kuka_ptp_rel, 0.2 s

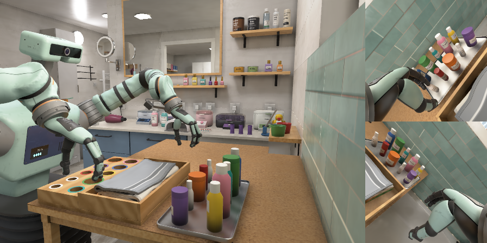R joints 112 95 -76 126 -123 85 -144, 506 -265 140, 1 0 -100, 100 0 1, 66, tips 13 0 104, 18 78 105, 3 78 105. L joints 132 57 -102 98 105 -69 82, 607 88 131, 0 0 -100, -99 16 0, 33, tips 12 -16 104, 18 -62 105, 3 -63 105. Torso joints 145. Base. Camera 859 -653 307, -33 93 -14, 94 33 0

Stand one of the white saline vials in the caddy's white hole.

R: PTP_REL {A1 -1.45, A2 3.00, A3 -0.11, A4 -3.68, A5 3.07, A6 -2.81, A7 -5.99}
R: GRIP(65.9)
L: PTP_REL {A1 -2.84, A2 -2.23, A3 0.62, A4 -7.95, A5 1.84, A6 2.22, A7 -8.54}
L: GRIP(33.8)
